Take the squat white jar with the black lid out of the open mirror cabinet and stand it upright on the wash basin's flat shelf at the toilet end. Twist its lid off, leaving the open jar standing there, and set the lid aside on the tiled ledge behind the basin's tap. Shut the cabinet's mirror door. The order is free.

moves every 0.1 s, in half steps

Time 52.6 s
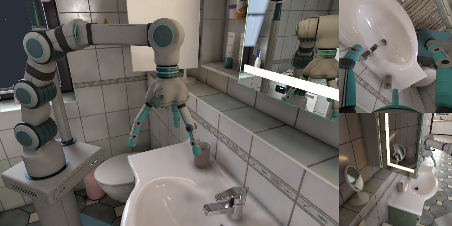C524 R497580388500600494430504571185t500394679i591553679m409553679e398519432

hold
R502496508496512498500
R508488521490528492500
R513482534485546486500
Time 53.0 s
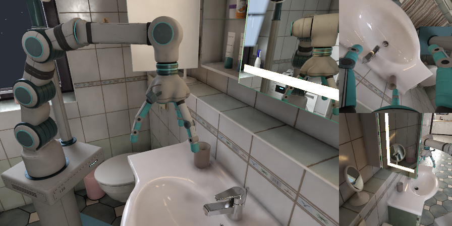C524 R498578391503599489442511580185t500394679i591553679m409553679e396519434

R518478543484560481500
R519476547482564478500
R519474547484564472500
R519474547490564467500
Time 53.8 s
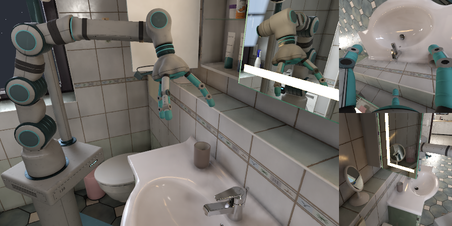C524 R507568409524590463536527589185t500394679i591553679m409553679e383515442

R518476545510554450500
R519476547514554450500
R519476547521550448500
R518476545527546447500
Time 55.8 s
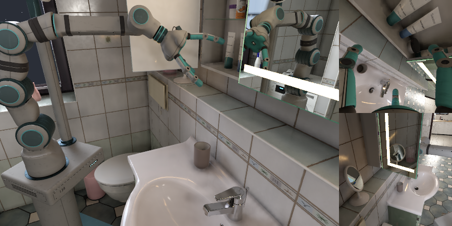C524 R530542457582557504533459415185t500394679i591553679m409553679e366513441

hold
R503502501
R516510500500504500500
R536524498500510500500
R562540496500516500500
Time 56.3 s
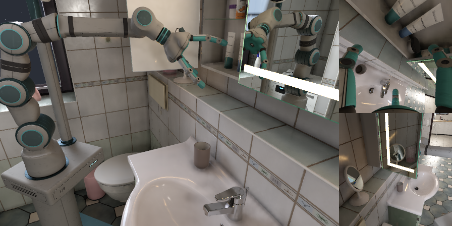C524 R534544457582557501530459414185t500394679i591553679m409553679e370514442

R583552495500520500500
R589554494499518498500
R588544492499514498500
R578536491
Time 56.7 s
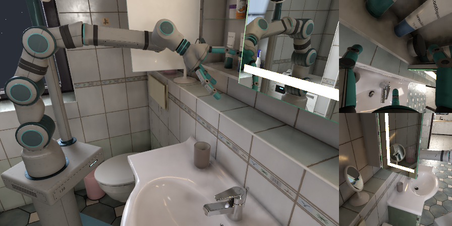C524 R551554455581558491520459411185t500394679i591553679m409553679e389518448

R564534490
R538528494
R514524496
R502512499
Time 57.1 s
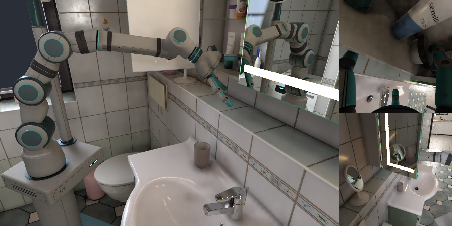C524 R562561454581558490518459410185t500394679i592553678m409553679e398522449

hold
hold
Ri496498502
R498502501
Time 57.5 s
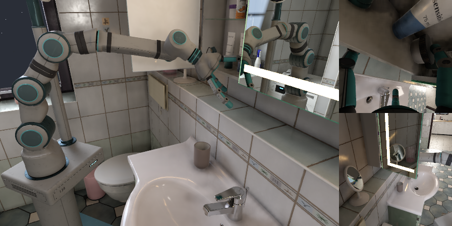C524 R562562454581557490518459411185t500394679i594554678m409553679e397522449

R489504504i495498502
R478506506
R468504509i494496503
R462504511i493496503
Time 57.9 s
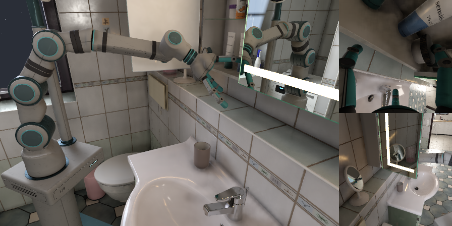C524 R557562455582557490517459411185t500394679i595555677m409553679e393520448

R460504514
R461504516i492495504
R466504518i492494504
R471504517i491494504
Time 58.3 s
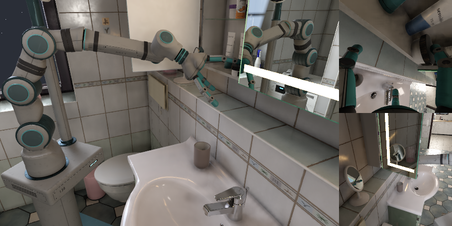C524 R549562459582557490517459410185t500394679i594555678m409553679e386518447

R473504518i491494504
R478504518i491494504
R486496511i491493504
R496486505i491493504
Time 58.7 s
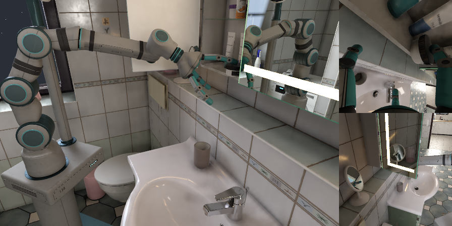C524 R545561461582557490517459411185t500394679i591552679m409553679e382517447

R498476501i491494504
R500474500
R500480500i499499501
Ri505503498
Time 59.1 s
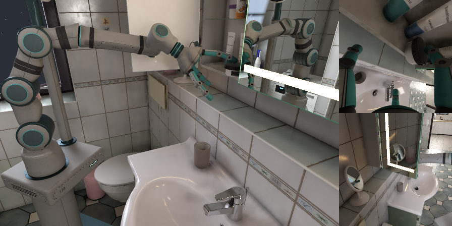C524 R545557462581558490518459410185t500394679i585548682m409553679e382517447

Ri507505497
Ri506504497
R498498501t500506500i498499498m505497500
R489492502t500512500i491495499m510494500
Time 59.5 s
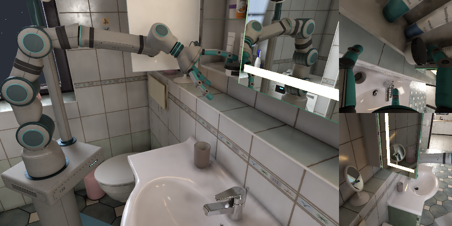C524 R545557462581558490518459411184t500398679i588551679m412551679e382517447

R480486502t500512500i491495500m510494500
R474484504t500510500i491495500m509495500
R473484505t500507500i490494500m509495500
R474478504t500505500i491495500m509495500
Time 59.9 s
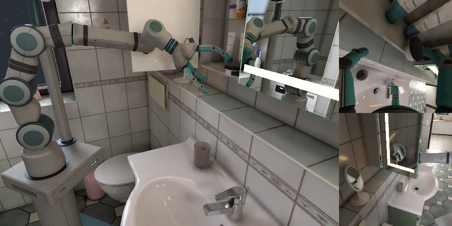C524 R540554463581557490518459411160t500410679i577545679m422545679e377516446

R478476502t500505500i491495500m509495500
R487474501500500500500t500506500i491495500m509495500
R497470499t500507500i490494500m509495500
R508468498500498500500t500508500i490494500m509495500
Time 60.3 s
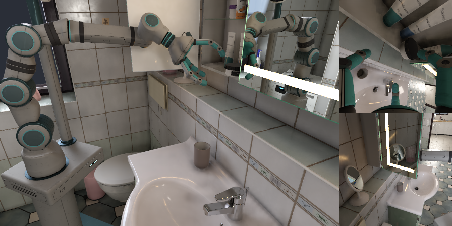C524 R537548463581557490518459411138t500417679i566538679m433539679e375515445

R517468497t500508500i490494500m509495500
R521472497t500508500i491495500m510494500
R522470494t500508500i496498500m504498500
R522470494500498500500t500509500i497498500m504498500
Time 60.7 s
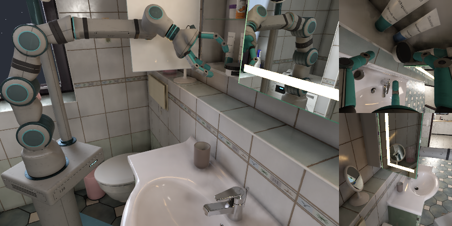C524 R542540462581557491519459411115t500428679i556532679m443533679e379515446

R523474496t500509500m502499500
R519480496t500499499i496498499m504498499
R515490498t500506499i487493498m514492498
R509496499t500503499i496498499m503498499
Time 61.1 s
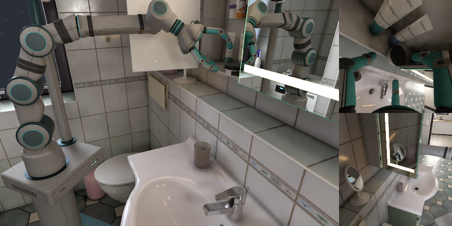C524 R546537461581558491520459411099t500434678i549528678m451528678e384516448

Rt500513499i490494499m510494499
Rt500501500i507504501m493504501
Rt500499501
hold
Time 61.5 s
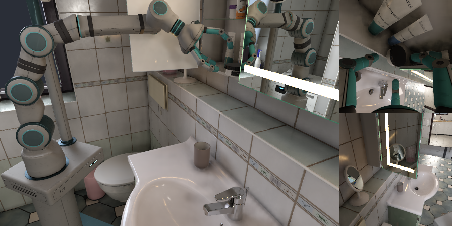C524 R546537461581557491519459411102t500438679i552530679m448530679e384516448

hold
R511500498t500498500i503502500m497502500
R521502497
R527506495i502501500m498501500
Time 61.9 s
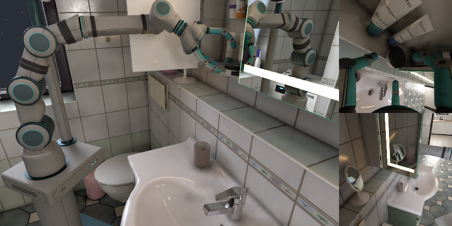C524 R548537461581558491520459411108t500436679i555532679m445532679e387517448

R529504494t500499500
R529506494
R526504496
R515502498
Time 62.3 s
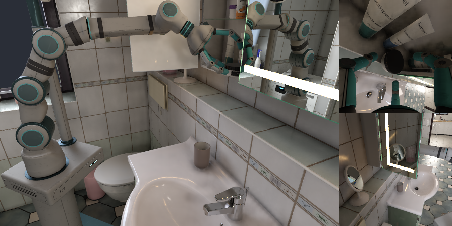C524 R555539460581558491520459411109t500435679i556532679m444532679e393519450

hold
hold
hold
R511498498
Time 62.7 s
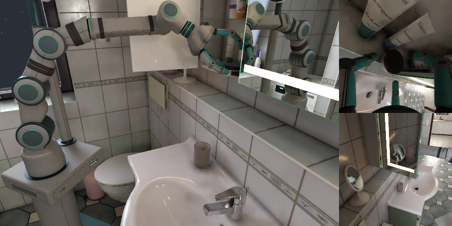C524 R555538460581557491519459411109t500435679i556532679m444532679e393519450

R524498497
R533500497
R535498496
R532500495
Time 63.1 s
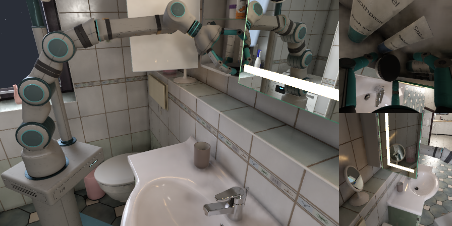C524 R562538459581558491520459411109t500435679i556532679m444532679e400522451

R527500495
R515498498
R504500500
hold
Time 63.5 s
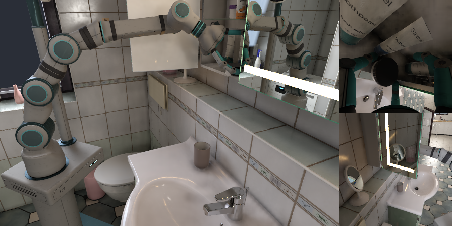C524 R565538459581557491519459411109t500435679i556532679m444532679e404524452

Rt500512500i490494500m510494500
hold
Rt500512500i490494500m510494500
Rt500502499i497498499m503498499
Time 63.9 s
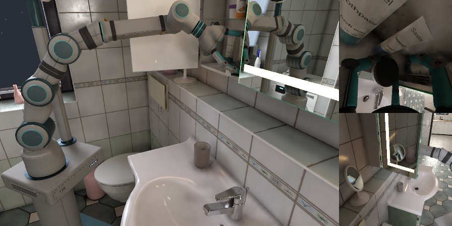C524 R565539459581557491519459411088t500446679i546527679m453528679e404524452

Rt500510498i489493497m512493497
Rt500518495i479488493m523486493
Rt500524493i474485490m528483490
Rt500522493i482490493m524481490
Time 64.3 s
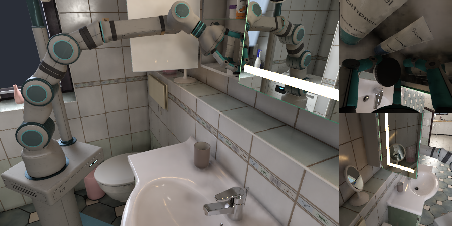C524 R565539459581557491519459411066t500450678i525514671m462532678e404524452

R500496500t500521494i492496498m518478492
R500492500t500515497i505503504m509478496
R500492500t500511498i511506506m503480498
Rt500509499i513507506m500483499
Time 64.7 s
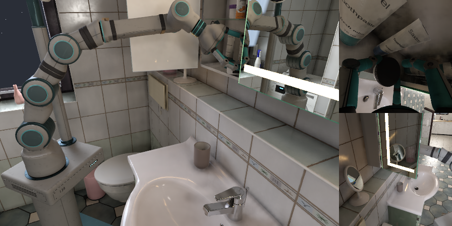C524 R565537459582557491519459411070t500449679i527516674m458529679e404524452

R500498500t500507499i512507504m501487499
Rt500506499i509505503m503491499
Rt500506499i506504502m505493499
Ri503502501
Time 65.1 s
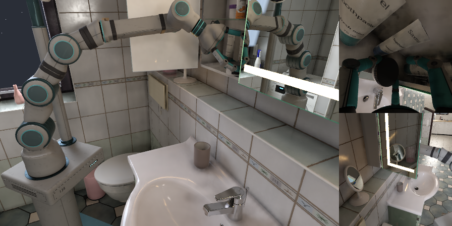C524 R565537459581557491519459411081t500448679i538522678m453527680e404524452

R488500503t500509498i498499499m511491497
R470500504t500510498i496498498m512490496
R443496506
R416496508
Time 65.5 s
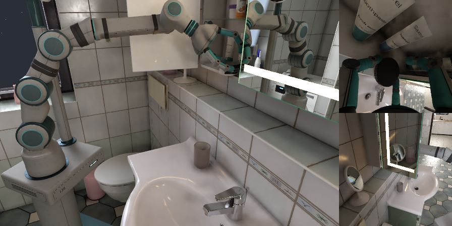C524 R556537460582557491519459411077t500448679i535520676m455528679e397520451

R401502510500496500500m509489497
R398514509500494500500
R405536505501488502500
R416558503499480503500
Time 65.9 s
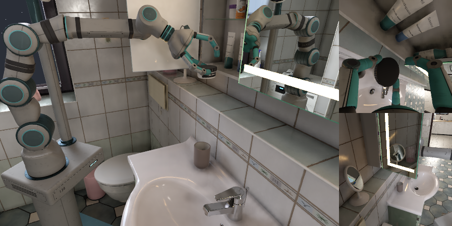C524 R535543461583556498526459413077t500448679i535520676m455528679e374515444

R428576501499476503500t500509498i501500501m508489498
R439584499501472502500
R445586498501472502500
R447582497499474503500m508489498
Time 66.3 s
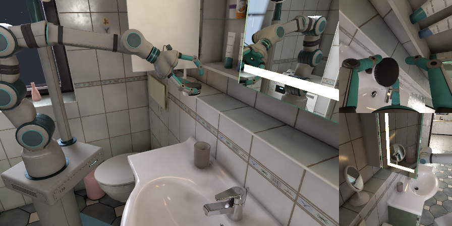C524 R523559462582556512541459419078t500448679i536520677m455528679e359515439

R450578497499474503500m507490498
R454572497499476503500t500508499i501501500
R457568498499476503500
R455568499499476503500
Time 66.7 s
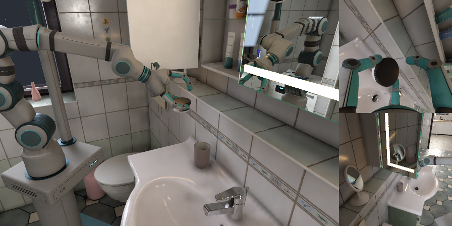C524 R512576462578556527555458428079t500448679i536521677m454527679e352515438

R455574499499476503500t500508498m507491498e490522506
R453576500499474503500t500507498i501500500e492528507
R448582498499470503500m506492498
R445586498501470502500m507491498
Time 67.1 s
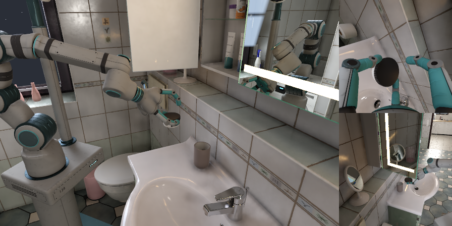C524 R499595462570557543570458442080t500448679i537521677m454527679e350520440

R448588498501470502500t500509498i499500499m508490497
R452592501499472503500t500510498i497499499m511489497
R457596502499478503500i497498499
R463600503500484500500
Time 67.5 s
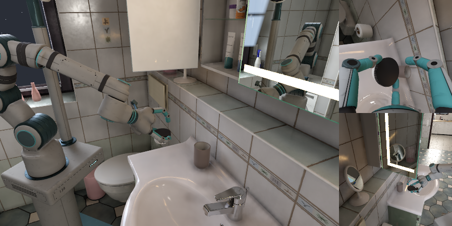C524 R489616463561557555579458455077t500449679i535520676m454528679e355524441

R473602505500490500500i499499500
R481602507m510489497
R485600506t500509498i501501500m509490497
R488590507i502501501m508490498
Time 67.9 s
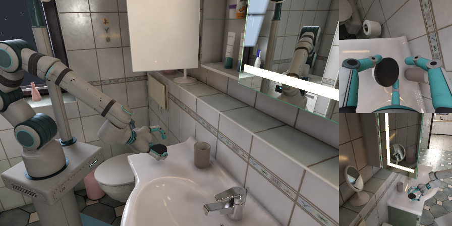C524 R485639464559557557580458457077t500449679i535520676m454528679e364528440

R493564504t500508499m507490498
R496538500
R497516499t500508498i501501500
Rt500505499m505494499
Rt500501500i499500500m501498500
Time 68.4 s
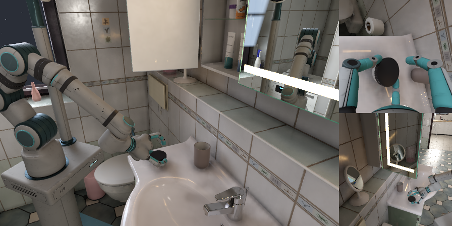C524 R484645465560557557580458457079t500449679i537521677m454528679e369531439

Rt500498500i501500500m498500500
R500504500500498500500t500496500i503501500m496501500
Rt500493500i508505501m494502500
Rt500486499i517510501m487506499
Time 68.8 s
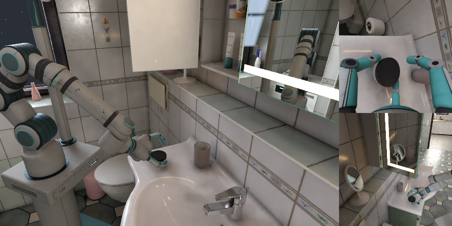C524 R484646465559557557581458458086t500445679i539522677m451530679e370531439

Rt500491499m491504499
Ri511507501m497501500
Rm501499500
Rt500501500
Ri501501500m501499500
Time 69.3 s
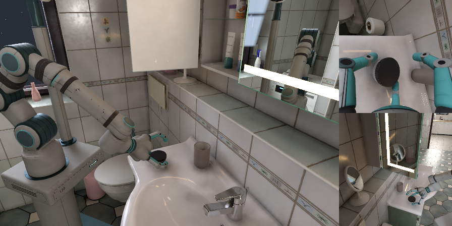C524 R484646465559557557581458458108t500436678i555532679m444532679e370531439

Ri501500500
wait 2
R500480500
R500462500498500504500t500506500i496498500m505497500
R497462499488500514500t500510500m509495500
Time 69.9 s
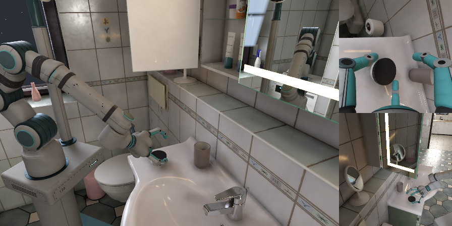C524 R484641464558560556582460459103t500439679i553531679m446531679e367529440

R497470499478500525500t500505500i496498500m504498500
R500472500472500528500t500505500i496497500m505497500
R502478499471500529500i496497500
R502484499472500531500t500500501i499499500m501499500
